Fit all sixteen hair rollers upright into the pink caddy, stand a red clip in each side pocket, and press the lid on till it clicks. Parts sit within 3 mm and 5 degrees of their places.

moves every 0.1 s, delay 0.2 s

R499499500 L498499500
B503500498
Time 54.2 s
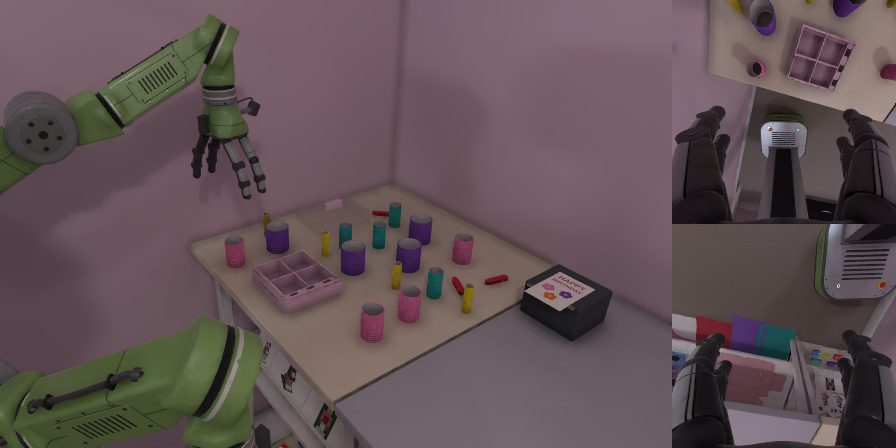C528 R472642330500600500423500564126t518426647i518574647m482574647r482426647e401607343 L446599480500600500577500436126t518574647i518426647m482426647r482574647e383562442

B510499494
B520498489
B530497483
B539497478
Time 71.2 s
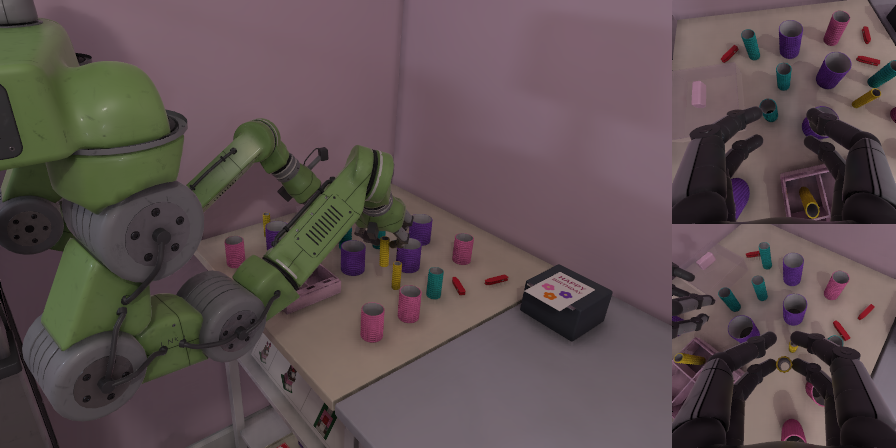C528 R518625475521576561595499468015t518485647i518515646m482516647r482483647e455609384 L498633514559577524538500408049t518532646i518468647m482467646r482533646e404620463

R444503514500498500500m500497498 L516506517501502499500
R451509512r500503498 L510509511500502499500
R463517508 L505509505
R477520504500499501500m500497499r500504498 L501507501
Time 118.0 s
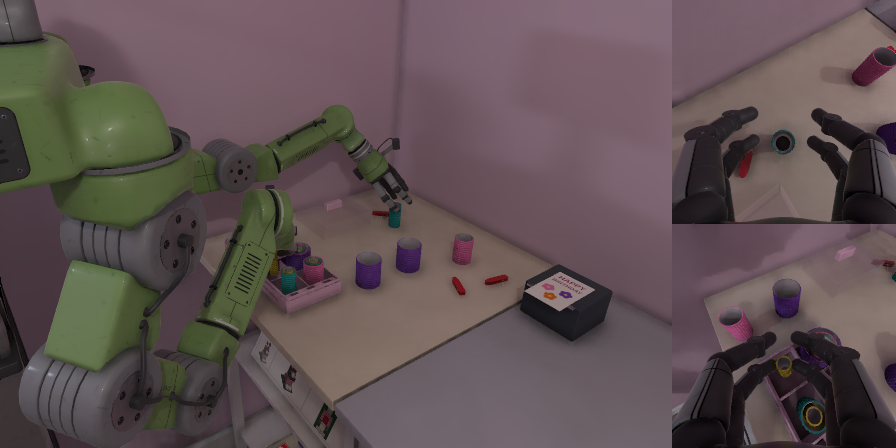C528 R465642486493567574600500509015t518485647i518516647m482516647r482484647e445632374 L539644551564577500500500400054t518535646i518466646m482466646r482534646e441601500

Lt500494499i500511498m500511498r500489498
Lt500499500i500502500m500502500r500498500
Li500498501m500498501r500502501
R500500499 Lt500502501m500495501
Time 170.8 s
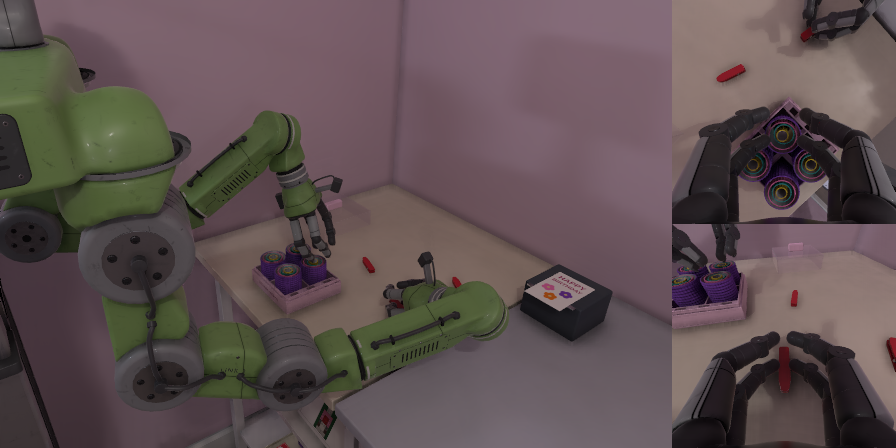C528 R530653459462547580590500543007t518489646i518511646m482513647r482487647e481627383 L490637479533594494482500402032t518524647i518476647m482476647r482524647e406614458

hold
Rm500491497 Lt500505500i500494500m500495500r500505500
Lt500511500i500489500m500489500r500511500
Lt500515500i500484500m500484500r500515500
Rr500509497 Lt500514500i500485500m500485500r500514500
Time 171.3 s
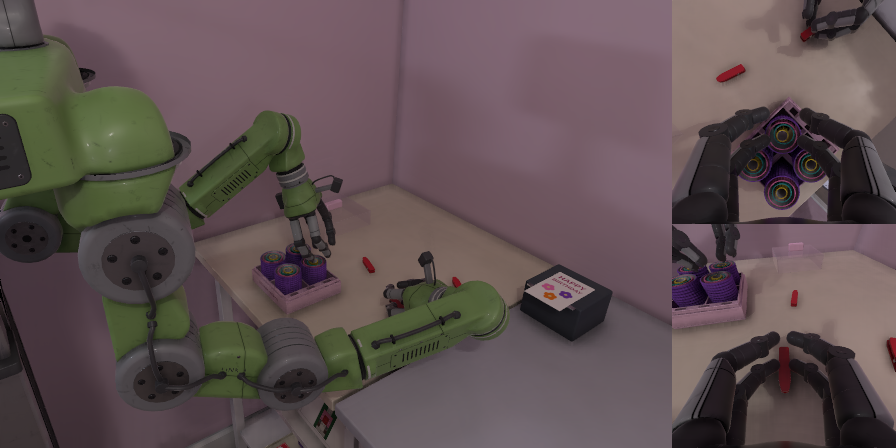C528 R530653459462547580590500543007t518489646i518511646m482513647r482487647e481627384 L490637479533594494482500402037t518527647i518474647m482474647r482527647e406614459

Rm500490497
hold
Rm500490496
Rr500510496
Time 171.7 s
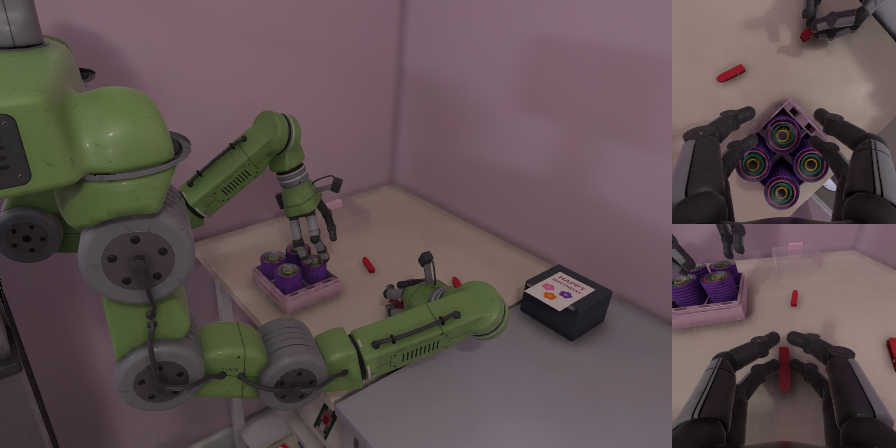C528 R530653459462547580590500543007t518489646i518511646m482513647r482487647e481627384 L490637479533594494482500402068t518542647i518458647m482458647r482541647e406614459

R499501500 L498503500
R499505500m500490496 L498509501
R499507500r500511496 L498515501
R499507500 L499519501
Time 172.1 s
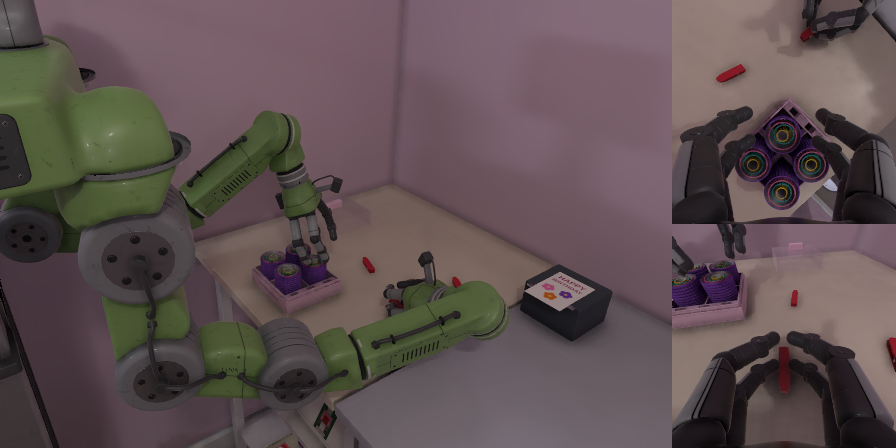C528 R530653459462547580590500543007t518489646i518511646m482512647r482487647e481627384 L490637479533594494482500402070t518543647i518457647m482457647r482542647e406615458

R499505500 L499516500
R499503500m500489495 L499511499
Rr500512495 L498505499
hold
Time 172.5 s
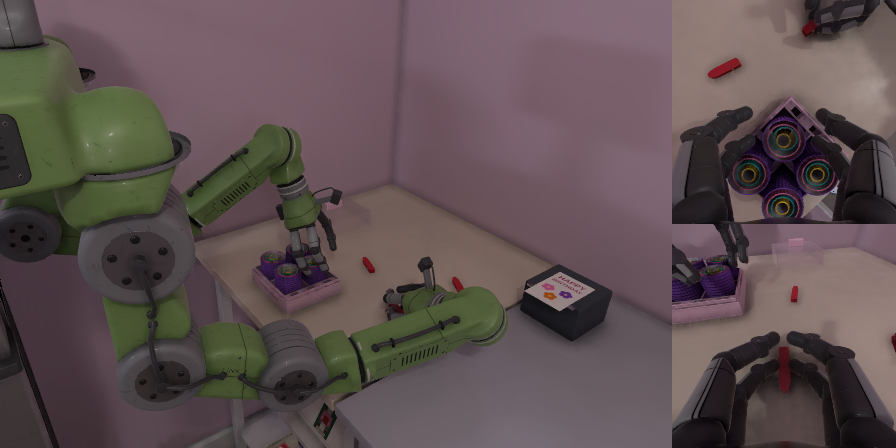C528 R530656459462547580590500543007t518489646i518511646m482512647r482487647e481628384 L490645479533594494482500402070t518543647i518457647m482457647r482542647e404618458

hold
Rr500512495
hold
Rt500494500i500506500m500495496r500506496 Lt500495500i500505500m500505500r500495500
Rt500488500i500512500m500502497r500499496 Li500510500
Rt500489500i500512500m500505497r500496497 Lt500495500i500505500
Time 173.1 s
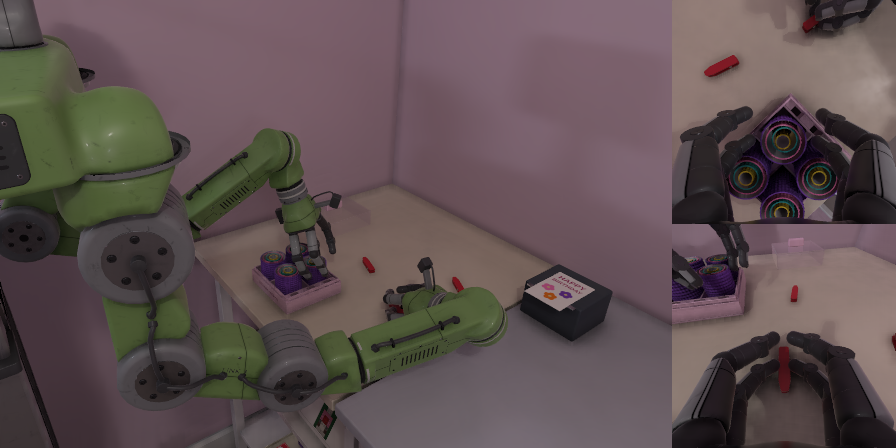C528 R530656459462547580590500543009t518487647i518512646m482513646r482487647e481628384 L490645479533594494482500402068t518542647i518458647m482458647r482542647e404619458

Rm500506498r500494498 Lt500495500i500505500m500505500r500495500
Rm500507500r500493500 Lt500495500i500503500m500505500r500495500
Rm500507502r500493502 L499499500i500506499m500505499r500494499
Rm500505503r500494503 Li500502500m500502500r500498500
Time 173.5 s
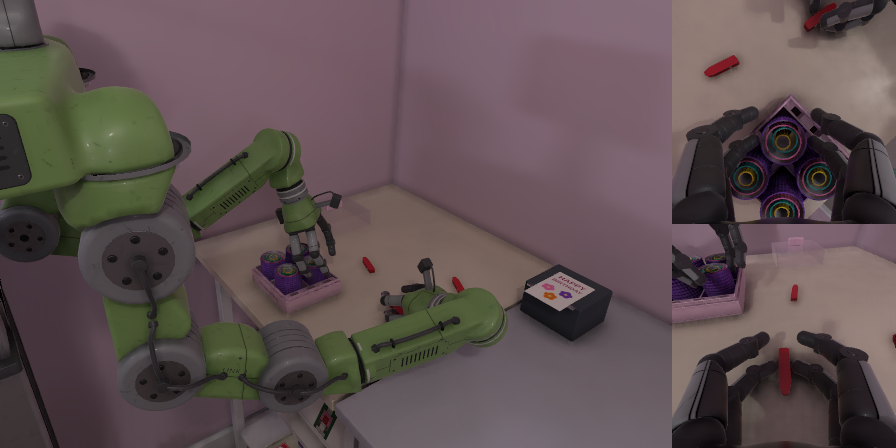C528 R530656459462547580590500543031t518477647i518523646m482518643r482482643e481628384 L490645479533594494482500402054t518535647i518465647m482464647r482535647e404619458

Rm500504503 Lm500501500
R499500500 L499496500i500499500m500502500
Rm500503502r500499501 L499490500
Rr500499501 L500482500r500499499
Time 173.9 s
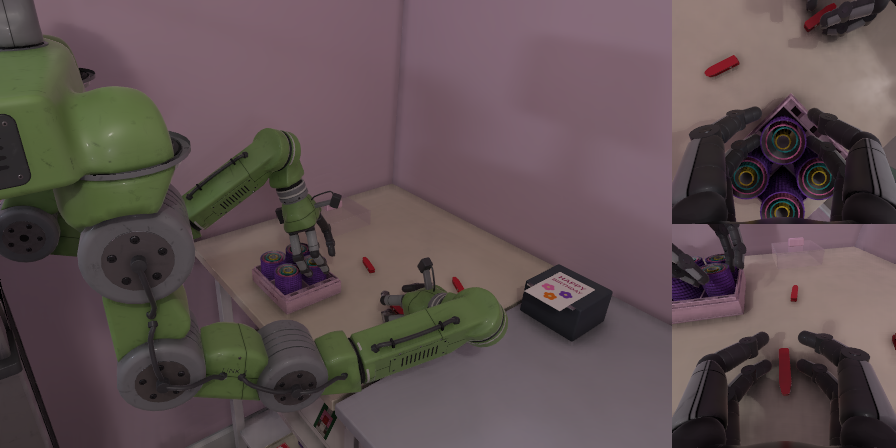C528 R530656459462547580590500543032t518476647i518524647m482523646r482476646e481628384 L490645479533594494482500402050t518533647i518467647m482465647r482534647e404618458

L500474500r500498499
R499496500m500503501 L499468500
R498488500 L499466500m500502499
R496475502498499500500 L499470501
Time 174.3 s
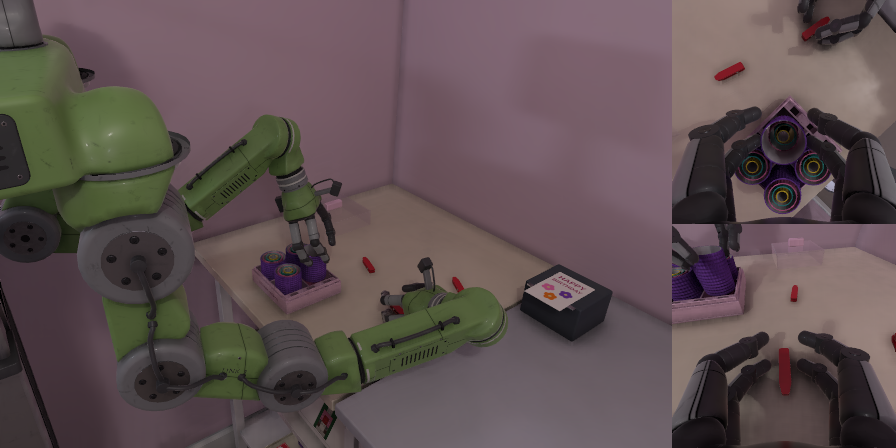C528 R530656459462547580590500543032t518476647i518524647m482524647r482476647e481628384 L490635479533594494482500402050t518533647i518467647m482466647r482534646e406614459

R492461505494499500500m500499499 L499478503500499500500
R484454510488499501500 L500486510500498500500m500502500r500498500e514501508
R474457516480500501500 L500493520500496500500m500503500e513503511
R466469522475503500500e491476520 L502497532500493500500e513502514
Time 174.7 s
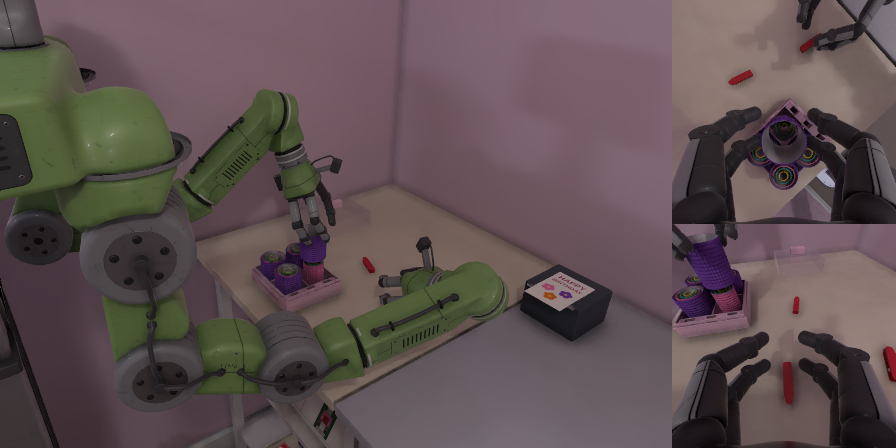C528 R527642461461553575590505543032t518476647i518524647m482524647r482476647e480622385 L490626481533594495483500401050t518533647i518467647m482466646r482534646e411612461

R459479526472508497500 L502499542500491500500r500497500e511498517
R454491527473514494500 L502501550500489500500e514500521
R452494527478519491500 L503499554500488499500
R451499525484524490500 L503500554501488499500
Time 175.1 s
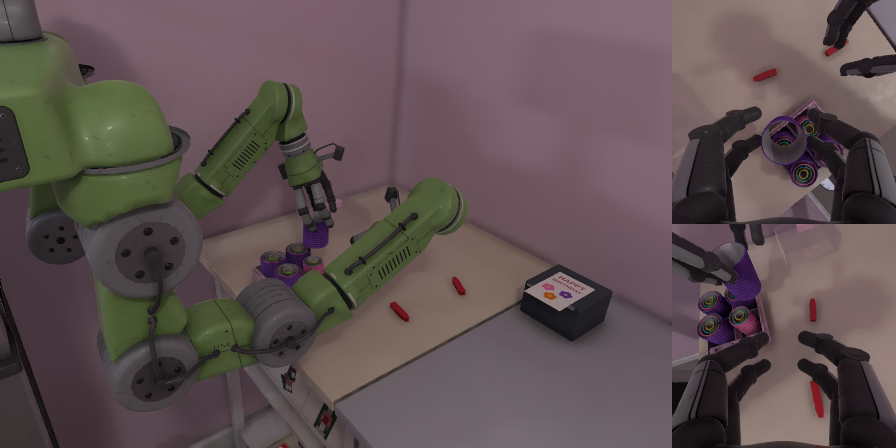C528 R511634471471579554595515529032t518476647i518524646m482524647r482476647e473614393 L491625497533594498495499400050t518533647i518467647m482466647r482534647e416611468

R451498524491528489500e463513503 L503499552501489499500
R456500520498528491500e467518499 L502500547501490499500e506488520
R465503515503525493500 L502500540501491499500r500496499
R477503509504517496500 L502498529502493499500
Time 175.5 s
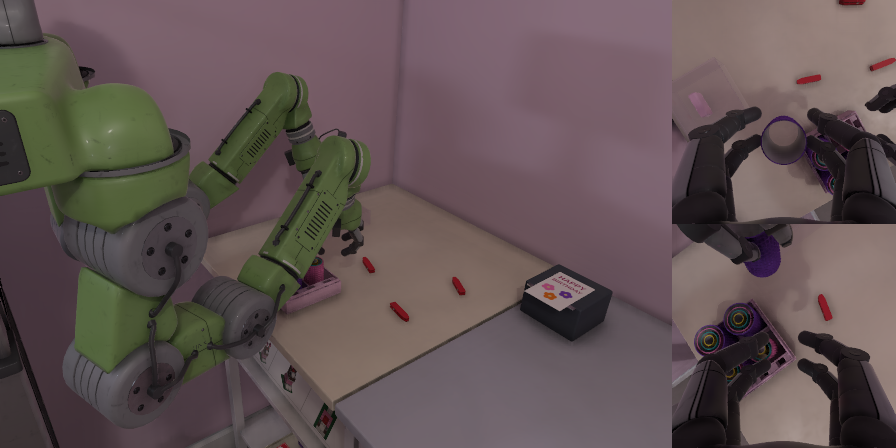C528 R491634481505588547599502486032t518476647i518524646m482524647r482476647e458618395 L493626521533594503512499401050t518533647i518467647m482466647r482534647e421609478

R488507503502508498500 L501501516
R497504500 L501500507
L500499502501499500500
hold
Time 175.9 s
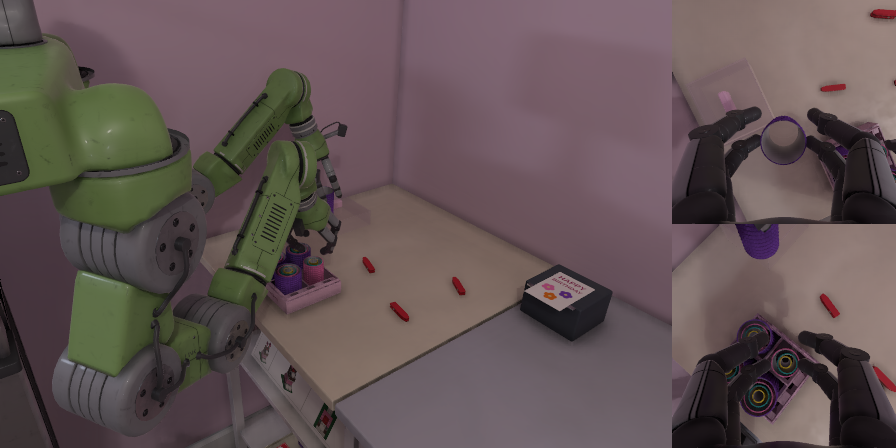C528 R487636483513587548597500475032t518476647i518524646m482524647r482476647e453622393 L494626528533594505517499401050t518533647i518467647m482466647r482533646e423607482

hold
hold
Lm500504500
Rt500494500i500506500m500506500r500495499
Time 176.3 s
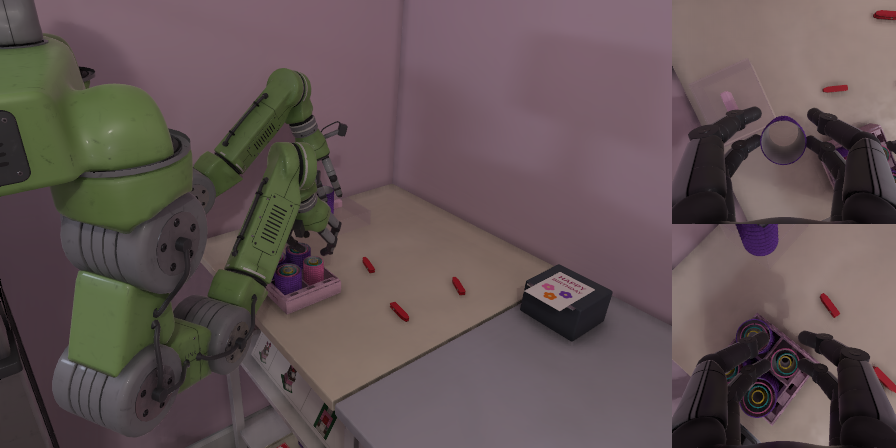C528 R487636483513587548597500475032t518476647i518524646m482524647r482476647e453622392 L494626528533594506517500402050t518533647i518467647m482466647r482533646e423607482

Rt500489500i500511500m500511500r500489499
Rt500488500i500512500m500512500r500488500 Lm500504499r500497500
hold
Rr500496500
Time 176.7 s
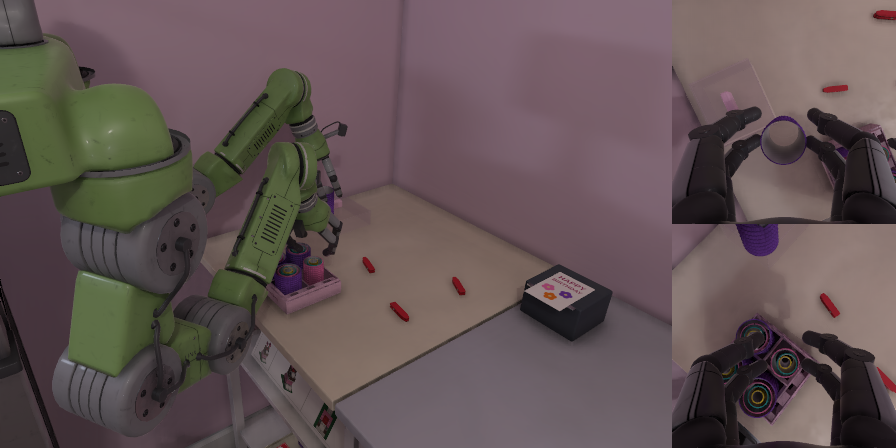C528 R487636483513587548597500475050t518467647i518533647m482533647r482467646e453622392 L494626528533594506517500402050t518533647i518467647m482466647r482533646e423607482

hold
R500503500
R500509500499498500500
R500515500499497500500 Lr500496499
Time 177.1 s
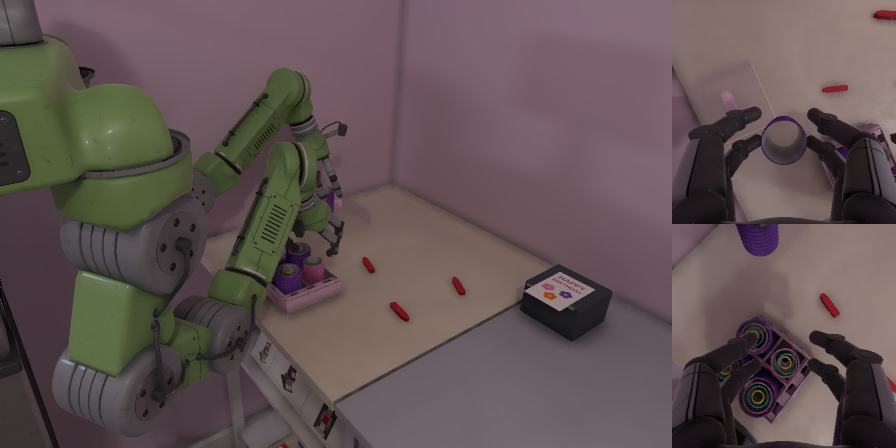C528 R487636483513587548597500475057t518463647i518536646m482536647r482463647e453622392 L494626528533594506517500402050t518533647i518467647m482467647r482534647e423607482

R500518499499498500500
R499516499 Lr500495499
R499510499
R499504499
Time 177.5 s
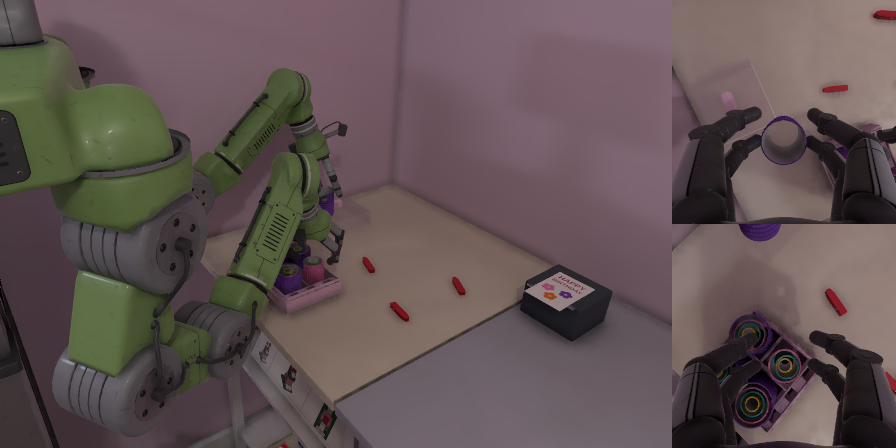C528 R487643483511588547597500478057t518463647i518536646m482537647r482463647e453624391 L494626528533594506517500402050t518533647i518467647m482467647r482534646e423607482

Lr500496500
hold
hold
Rt500506500i500494500m500494500r500506500
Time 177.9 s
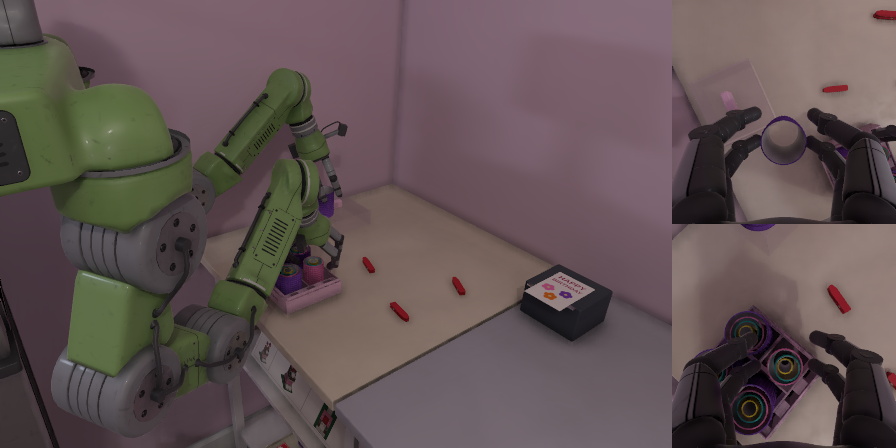C528 R487644483511587547597500478057t518463647i518536646m482537647r482463647e452625391 L494626528533594506517500402050t518533647i518467647m482466647r482534647e423607482

Rt500511500i500490500m500489500r500511500
Rt500506499i500491499m500491499r500509499
Rt500501500i500499500m500499500r500501500 Lr500495499
Rt500502500i500497500m500500501r500500501
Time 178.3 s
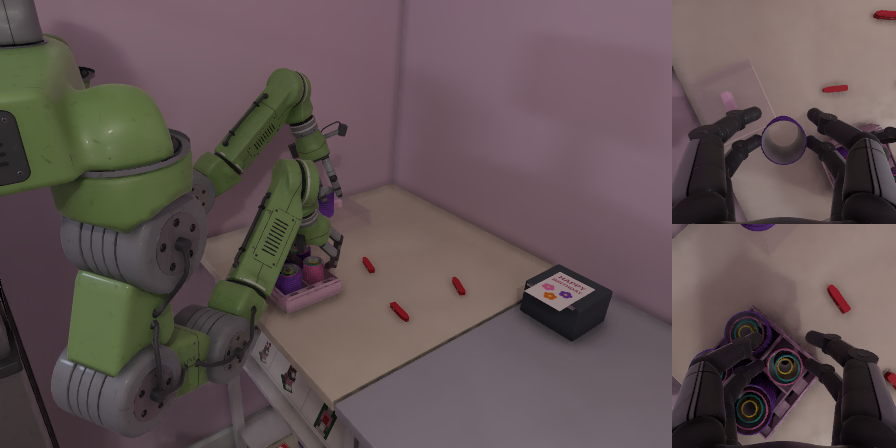C528 R487644483511587547597500478041t518472646i518529646m482529647r482471647e452625391 L494626528533594506517500402050t518533647i518467647m482466647r482534647e423607482

Rt500509498i500488497m500487497r500513497
Rt500518495i500475492m500474492r500526492
Rt500521492i500470488m500467486r500533486
Rt500494502i500509503m500499500r500501500
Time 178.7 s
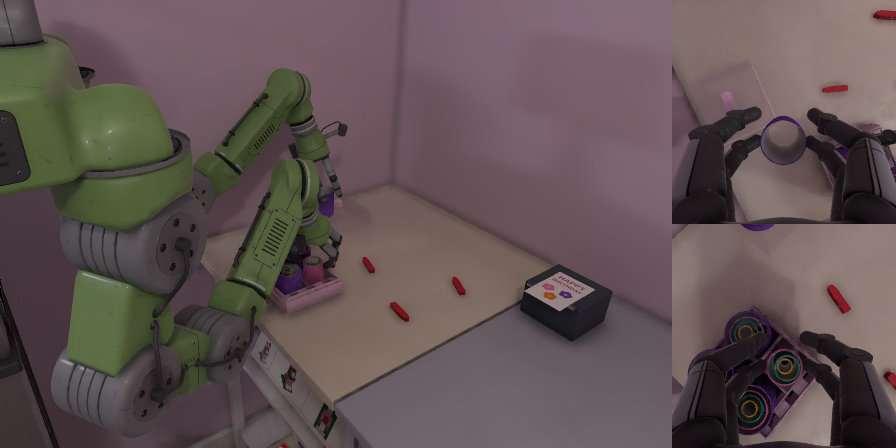C528 R487644483511587547597500478021t518480644i518517643m482527646r482473646e452625391 L494626528533594506517500402050t518533647i518467647m482466647r482533647e423607482

R500498499
R499497500 Lm500505500
R498497501m500498500r500503500
R497499501m500497500r500504500
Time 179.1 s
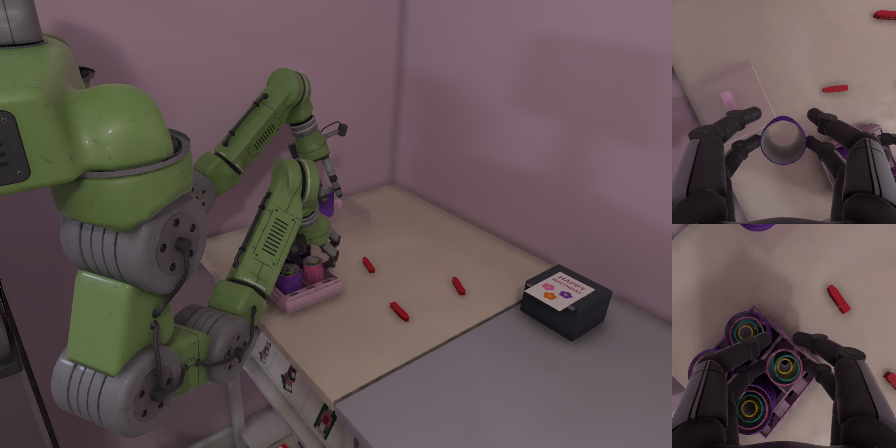C528 R487644484511587547597500478032t518475646i518523646m482528647r482472647e452625391 L494626528533594506517500402050t518533647i518467647m482466647r482533647e423607482

R498499501 Lm500505499r500496500
Rm500496500r500504500
R499499500r500505499
Rm500495499
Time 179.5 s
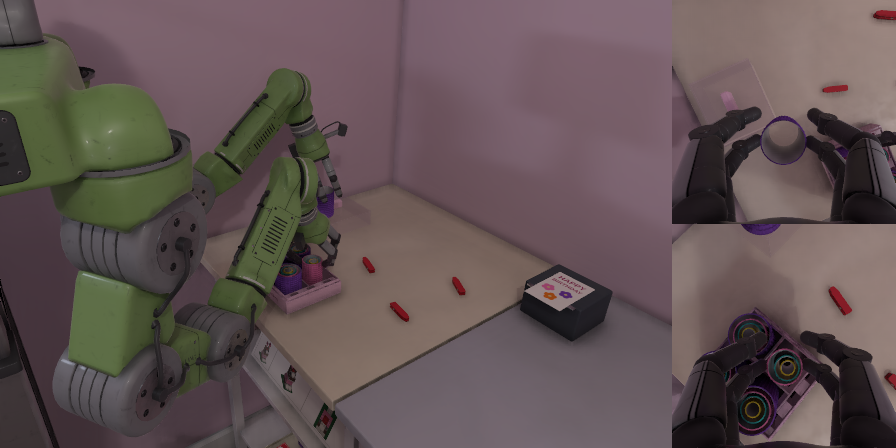C528 R486644484511588547597500478036t518474646i518526646m482528647r482472647e452624392 L494626528533594506517500402050t518533647i518467647m482467647r482534647e423607482

Rm500494499
Rr500505499 Lr500495499
hold
R501499498m500493498r500506498
R501499497
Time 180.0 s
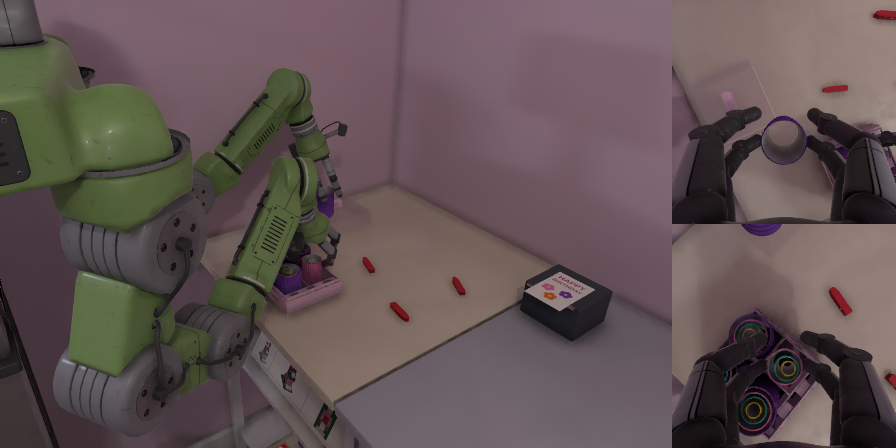C528 R486644484511587547597500478036t518474646i518526646m482528647r482472647e452624392 L494626528533594506517500402050t518533647i518467647m482467647r482534647e423607482

R501500497r500507498 Lm500504499
R501500498
Rm500493498
Rr500508498
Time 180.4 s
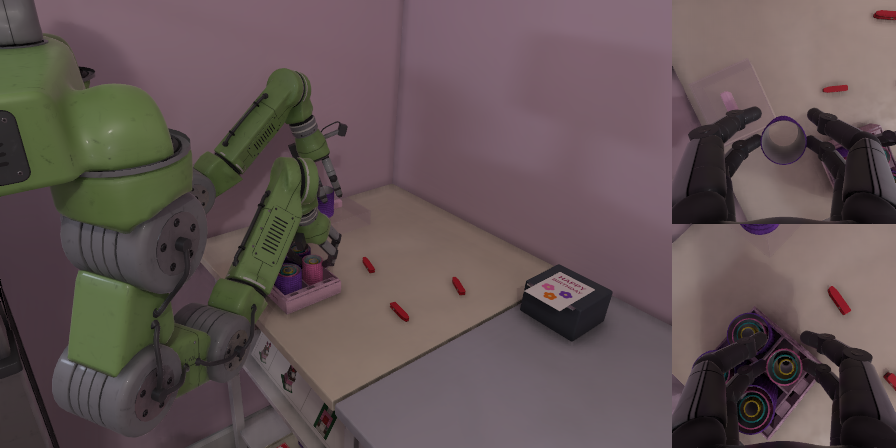C528 R487644484511587547597500478036t518474646i518526646m482527647r482472647e452625391 L494626528533594506517500402050t518533647i518467647m482467646r482533647e423607482

Rm500492498
Rr500509498 Lr500495499
R500499498501500500500
R500500497502500500500
R500501497503500500500m500491498r500509498
R500502498r500510498 Lr500496499
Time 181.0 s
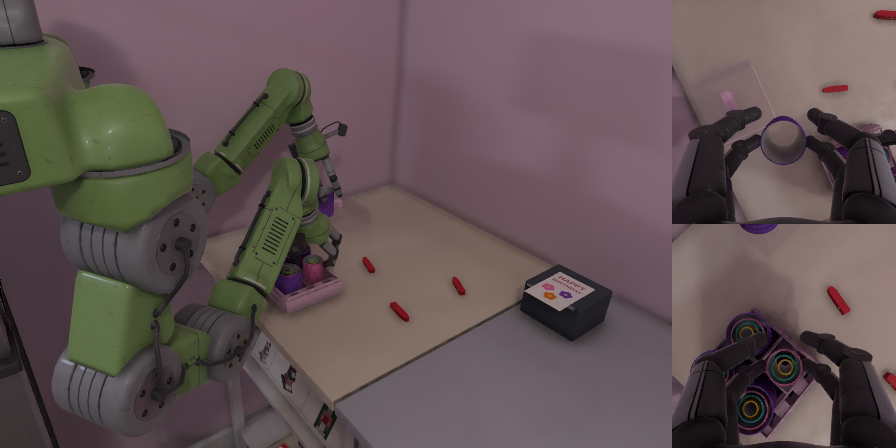C528 R487644484511587548597500478036t518474646i518526646m482527647r482472647e452625391 L494626528533594506517500402050t518533647i518467647m482466646r482533647e423607482

hold
Lm500505500
Rm500490498r500511498
hold
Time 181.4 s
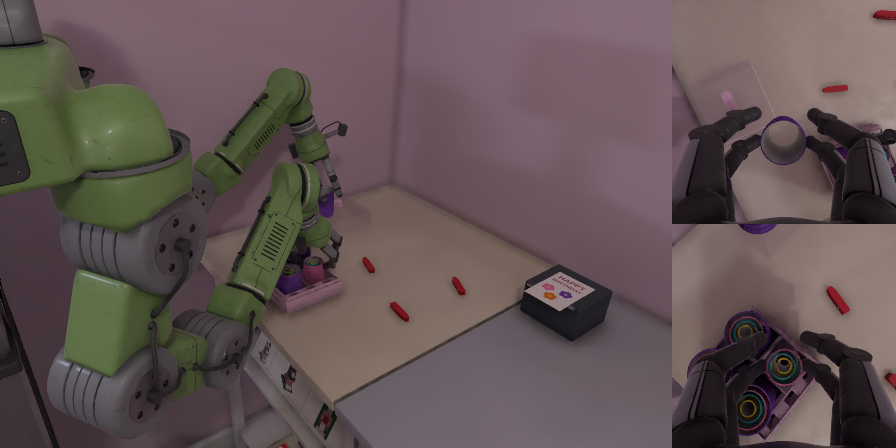C528 R487644483511586550597500478036t518474646i518526646m482527647r482472647e452626389 L494626528533594506517500402050t518533647i518467647m482466646r482533646e423607482

hold
Rt500493500i500506500m500497499r500504498
Rt500489500i500511500m500503499r500498498 Lm500505499
Rm500504499r500496498
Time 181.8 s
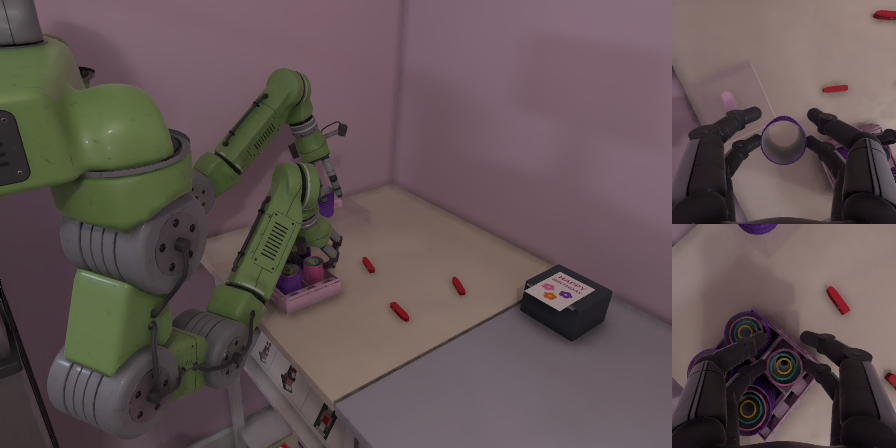C528 R487644483511586550597500478042t518471646i518529646m482528647r482472647e452626389 L494626528533594506517500402050t518533647i518467647m482466647r482533646e423607482

Rm500505499r500495499
Rm500506500r500494500
Rm500505501r500494501
R500494499501500499500m500504501 L499499497
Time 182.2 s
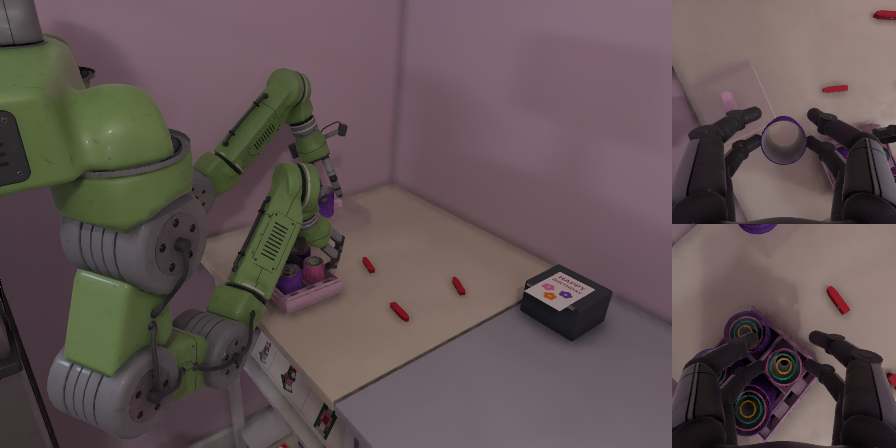C528 R487644483511586550597500478057t518464646i518536646m482533646r482468645e452626389 L494626528533594506517500402050t518533647i518467647m482467647r482534646e423607482

R502485499501499499500r500497501 L499499493500501500500
R512477498503498499500 L499499487500503500500
R529474496506496499500 L499499479500504500500
R543478494510494499500 L498500472500506500500
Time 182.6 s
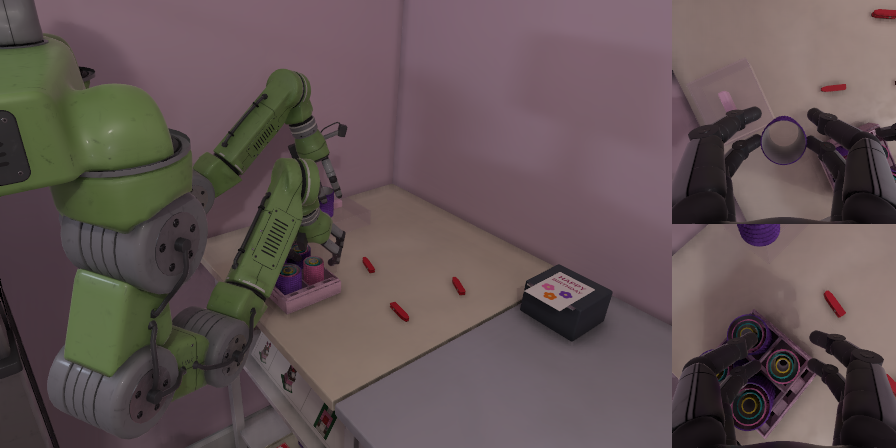C528 R489639483511585551598500479057t518463646i518537646m482536647r482463646e453624390 L493626526533594505516500401050t518533647i518467647m482467647r482534646e422607480

R551487493512493498500 L498499468500507500500r500495500
R555495492513493498500e523508499 L498499466500507501500
R556498492513493498500 L497499466500507501500
R556499492513493499500 L497500466499507501500
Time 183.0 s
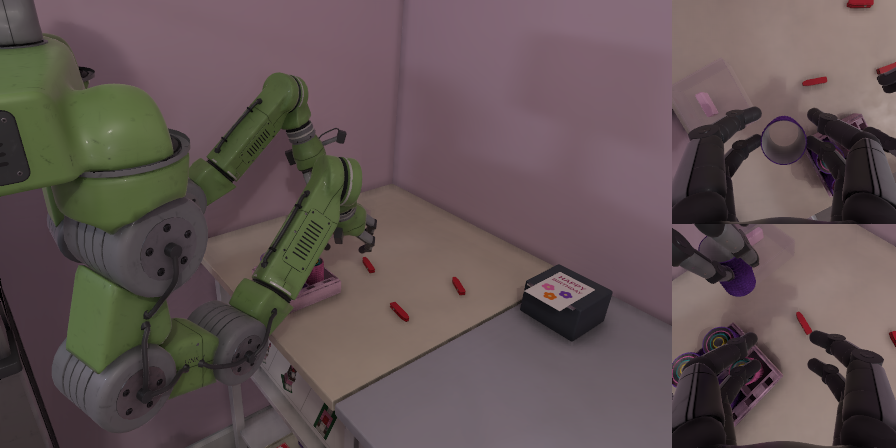C528 R509633481507576565599500488057t518463646i518537646m482537647r482463646e461625390 L493626513534594503507501400050t518533647i518467647m482467647r482534647e419609474

R555499493513493499500 L497499466499507500500
R555500493513494499500 L497500465499508500500
R555500493513494499500 L497500465500508501500
R556502493513493499500 L497500466500507501500r500495499
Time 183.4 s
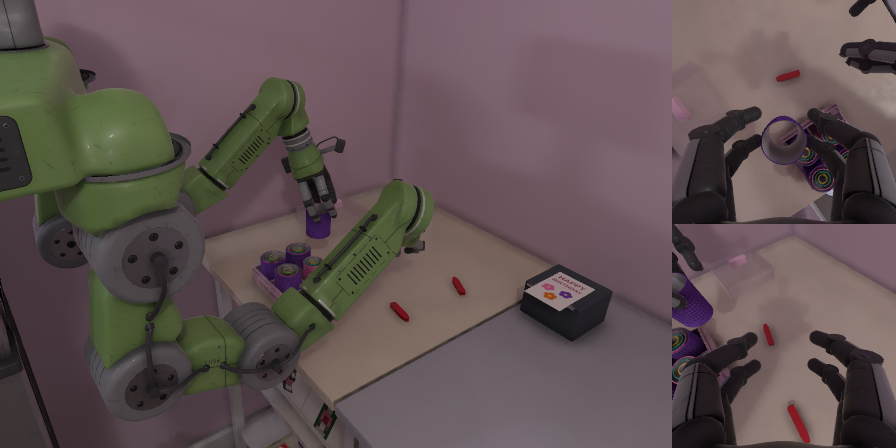C528 R532633479500563578600501499057t518463646i518537646m482537647r482463646e473625391 L492626500534594499497500400050t518533647i518467647m482467647r482534647e415610468

R555507493512493500500 L497499466499507500500
R552515494512494500500 L497500469499507500500
R547524495511495501500 L497500474499506500500
R536532496508496501500 L498500480499504500500
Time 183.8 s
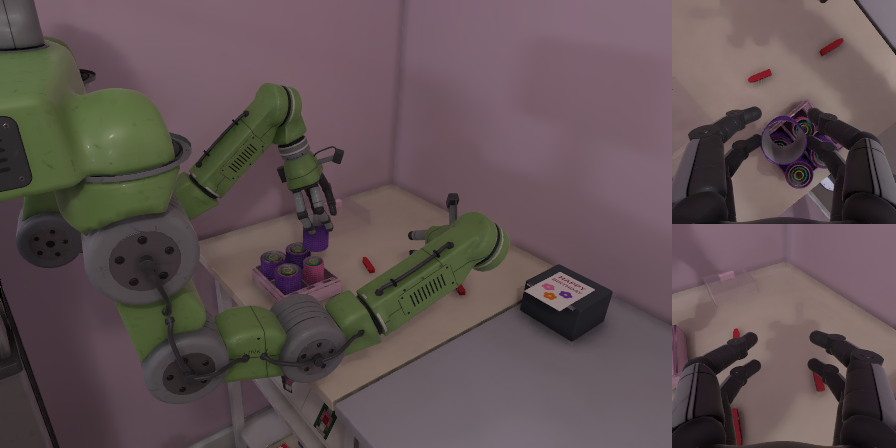C528 R555635476491548587600500510057t518463646i518537646m482537647r482463646e491621391 L491626486533594496487501401050t518533647i518467647m482467647r482533647e412610462

R521534497505498500500 L498501486500503501500
R508529499 L498502492
R501519500 L498502496499501500500
R499508501 Lm500504499
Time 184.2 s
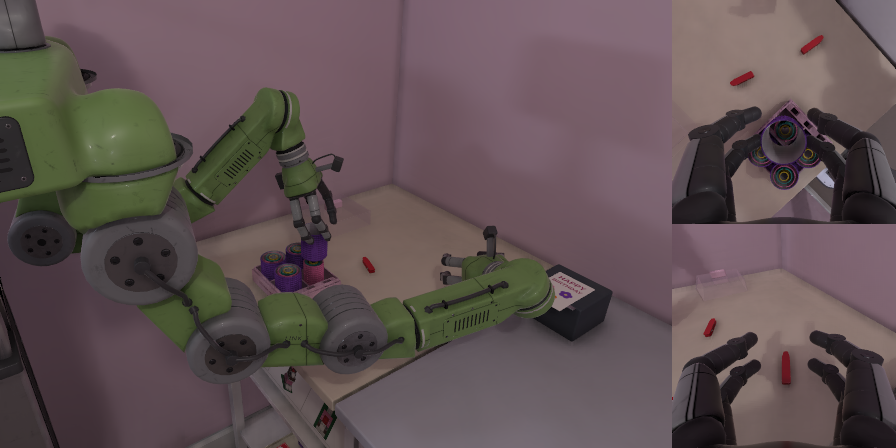C528 R566648475487540591599500514057t518463646i518537646m482537647r482463646e501618392 L491626479533594495483501402050t518533647i518467647m482467647r482533647e411612460

hold
L499500500500500500500
R498500500500500500500
Lm500505499
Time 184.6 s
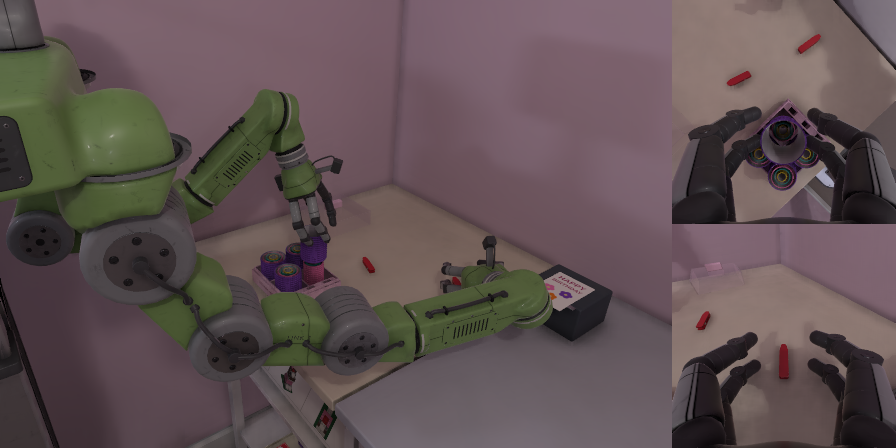C528 R566650475488541590599500514057t518463646i518537646m482537647r482463646e501619392 L490627479533594494482500402050t518533647i518467647m482466646r482533647e411612460

hold
Rt500505500i500495500m500494500r500505500
Rt500511500i500489500m500489500r500511500
Rt500512500i500488500m500488500r500512500
Rt500502499i500496499m500495499r500504499
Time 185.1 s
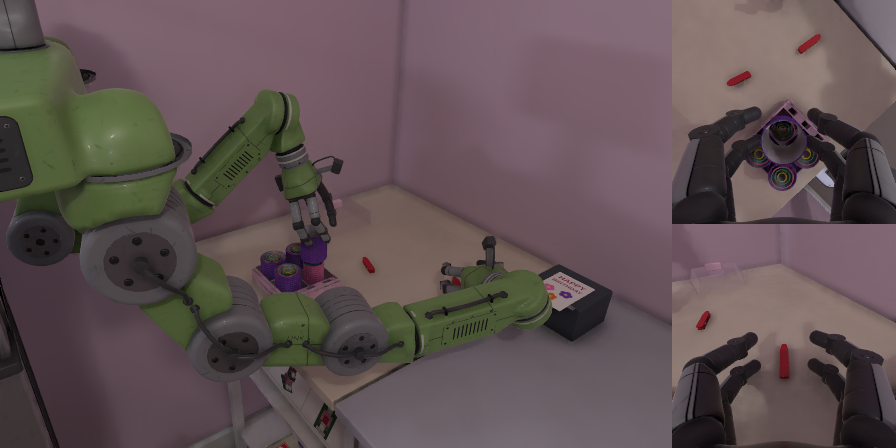C528 R566650475487541591599500514053t518466646i518535646m482534647r482465646e501619392 L490627479533594494482500402050t518533647i518467647m482467646r482533647e411612460

Rt500506499i500490498m500490498r500510498
Rt500499500i500500501m500499500r500500501
Rt500505500i500494499m500494499r500506499
Rt500500501i500501501m500502501r500499501
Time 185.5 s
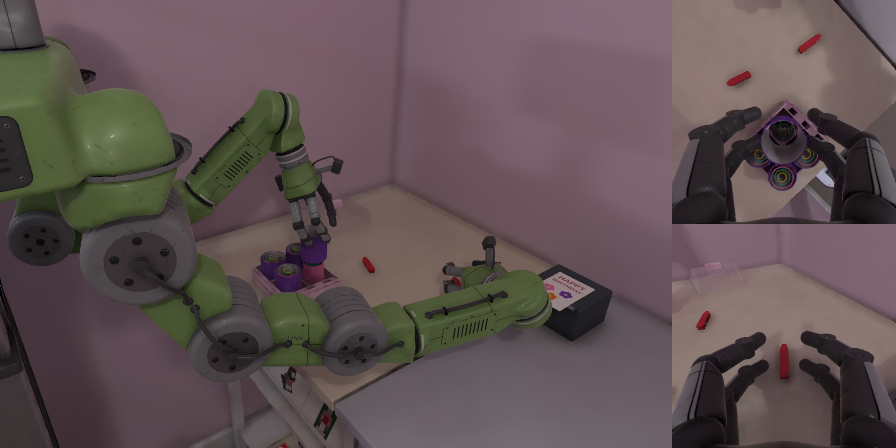C528 R566650475487541591599500514033t518475646i518524645m482523646r482476645e501619392 L490627479533594494482500402050t518533647i518467647m482467646r482533647e411612460

R499500500t500502500i500496499m500496499r500504499 L498504500
R498503500t500499501i500502501m500502501r500499501 L498513501
R498507501 L498523501
R498511501i500502501m500503501r500498501 L498530500
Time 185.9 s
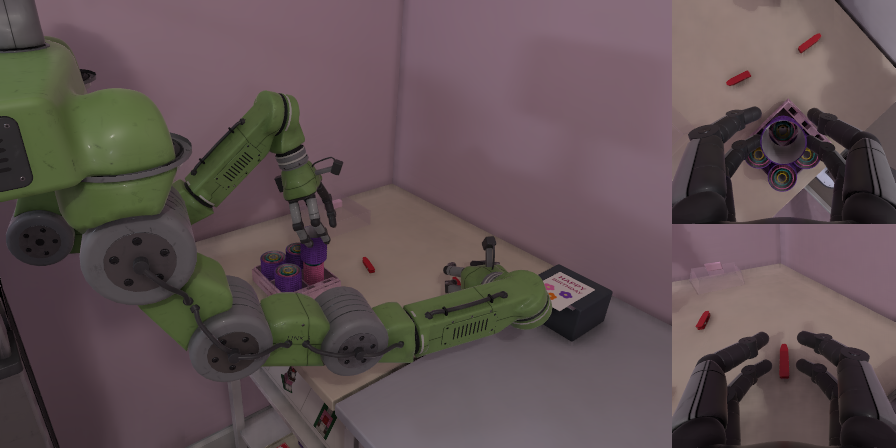C528 R566651475487541591599500514030t518476646i518522646m482521646r482478646e501619392 L490629479533594494482500402050t518533647i518467647m482467646r482533647e410614460

R499512500 L499531500
R498510500 L499529500m500505500
R499505500 L499522500
R499503500 L498514500
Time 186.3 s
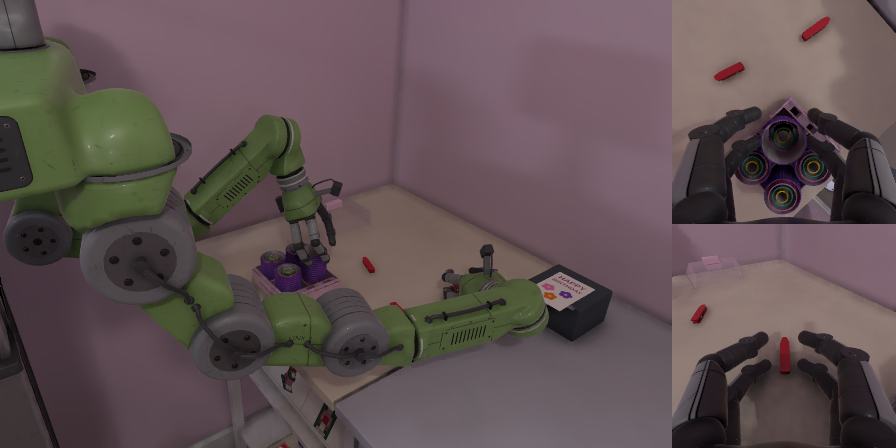C528 R565656475487541591599500514033t518476647i518524647m482524647r482476647e501620392 L490641479533594494482500402050t518533647i518467647m482467646r482533647e408622459

L499506500
hold
Lm500505499
hold
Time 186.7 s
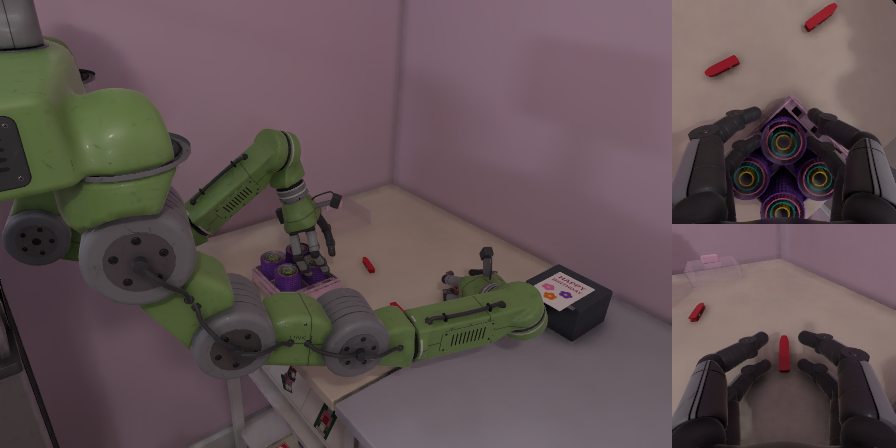C528 R566656476487540591599500514033t518476647i518524647m482524647r482476647e502620392 L490645479533594494482500402050t518533647i518467647m482467647r482533647e407624459

hold
Rt500506500i500494500m500495500r500506500 Lt500505500i500494500m500499500r500501499
R498502499t500512500i500488500m500489500r500512500 Lt500510500i500490500m500493500r500507499
Rt500503499i500496499m500496499r500504499 Lm500491500r500509499
Rt500508497i500488496m500487496r500515495 Lm500492500r500508500
Rt500514494i500479491m500479491r500525490
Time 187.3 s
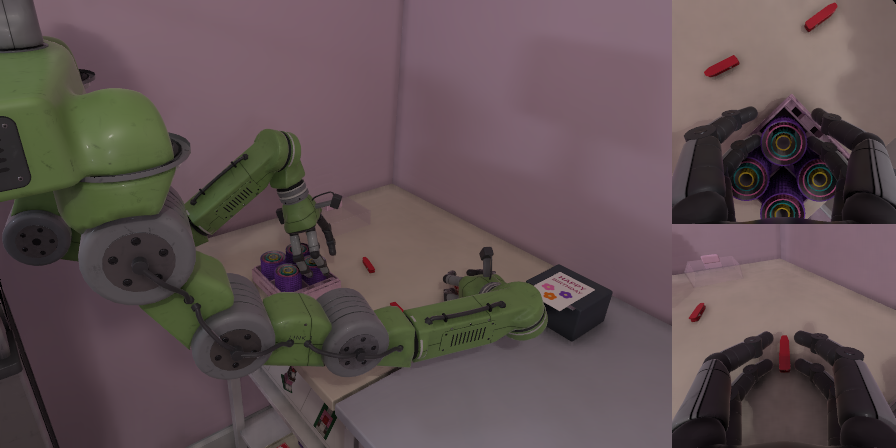C528 R565656475487540591599500514016t518484647i518516647m482517647r482480648e502620392 L490645479533594494482500402066t518541647i518459647m482462647r482539646e407624459

Rt500519492i500474488m500474488r500530487 Lr500502501
Rt500513494i500482491m500479490r500524489
R499499500t500509496i500487494
R499489500
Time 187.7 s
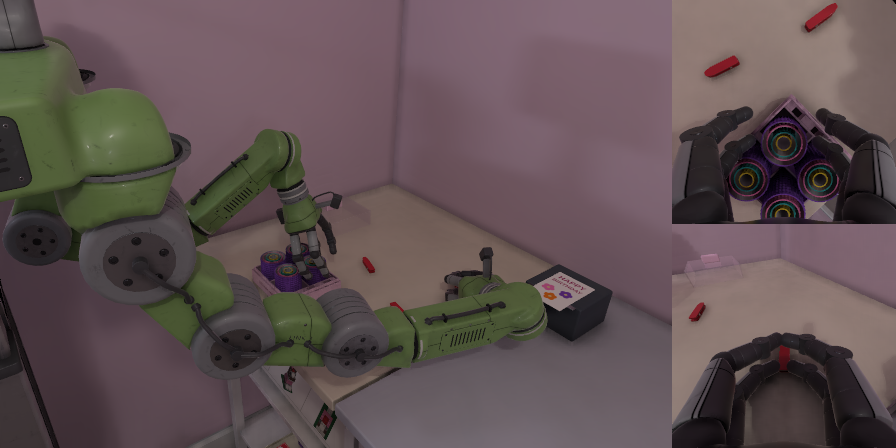C528 R565656475487540591599500514000t518493643i518503642m482510644r482489644e501620392 L490645479533594494482500402070t518543647i518457647m482458647r482543647e407624459

R497477500500498498500 L499499500
R491460499500494491500 L498496500
R482451499500488484500t500510495 L498493500
R473455499500481476500 L499487502
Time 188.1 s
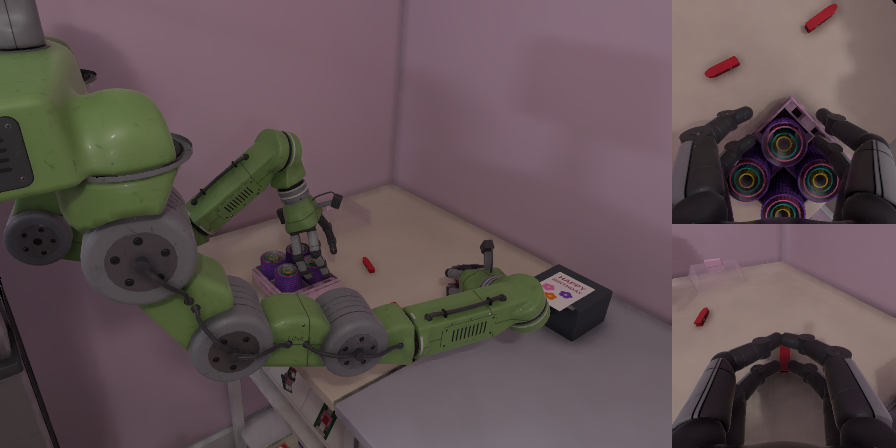C528 R563645475486542590598492519000t518492643i518503642m482511644r482488645e500619392 L490645480533594494482500402070t518543647i518457647m482457647r482543647e407624459

R467466499500475470500 L500482505
R465478498501471467500i500487493m500479490 L501480512
R465487498501470467500 L502481519
R465495497502470467500 L503484525
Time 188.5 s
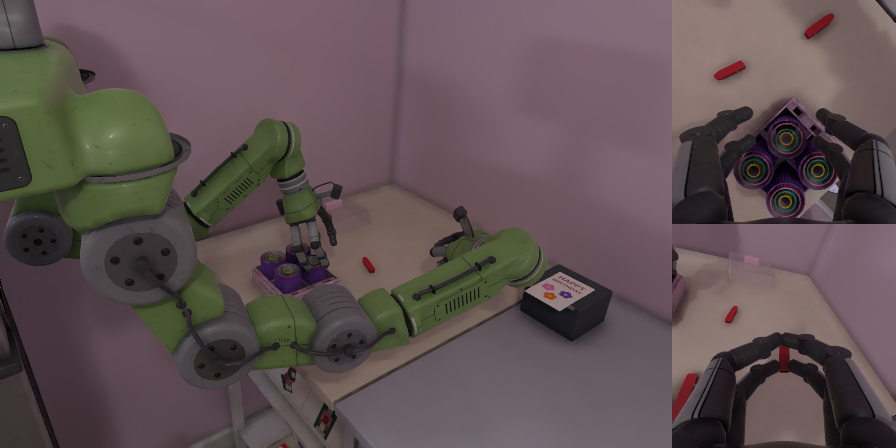C528 R552634474477549584580460545000t518493643i518503642m482511645r482488645e496618393 L490639482533594494482500402070t518543647i518457647m482457647r482543647e409619460

R466499496503469468500 L504488527
R467501496503468469500m500478489 L504493529
R467502496504468469500 L504496529
R468503495504468470500 L503498529
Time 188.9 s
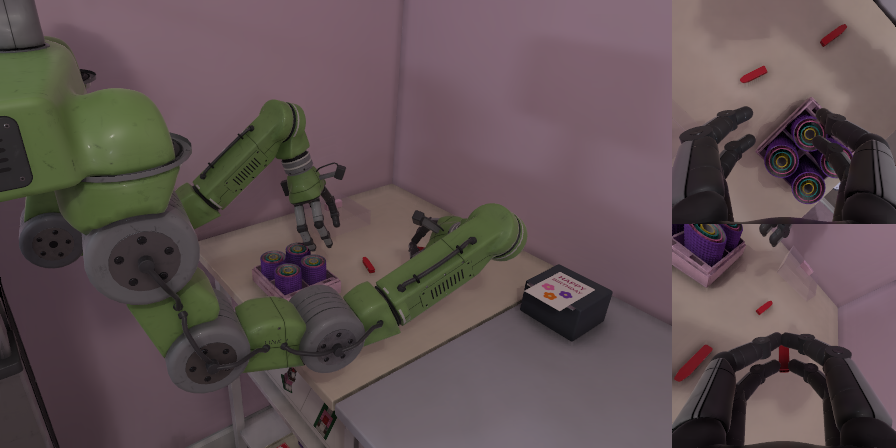C528 R538633473468559574530432567000t518493643i518503642m482512645r482488645e492620394 L492634493533594494482499402070t518543647i518457647m482457647r482543647e414614466

R469504495504467471500 L503498529
R471503496505466471500 L503498529
R471503496505465472500 L504498527
R471503496505465473500 L503499522
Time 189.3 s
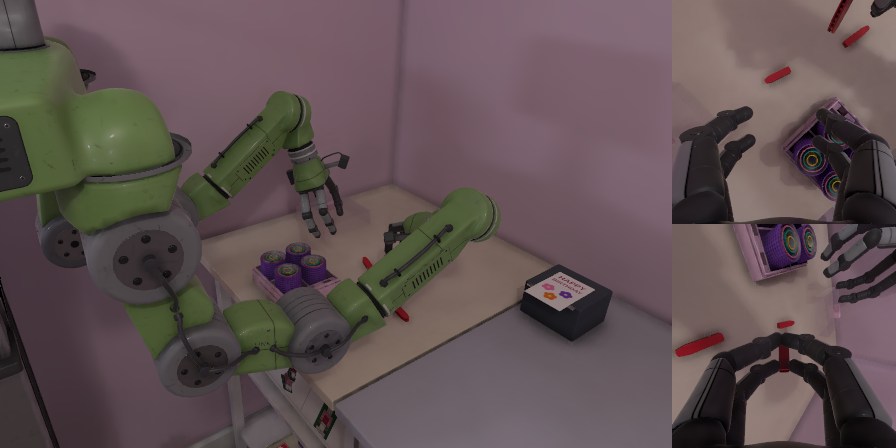C528 R526634471464569563469427561000t518493643i518503642m482512645r482488645e487622396 L494633505532594493482499402070t518543647i518457647m482457647r482543647e418612472

R473502496505465473500 L502499516
R473502497505464474500 L501498511
R473501498505464474500e484491504 L500498507e506506507
R474500499505464475500e481487502 L499499504
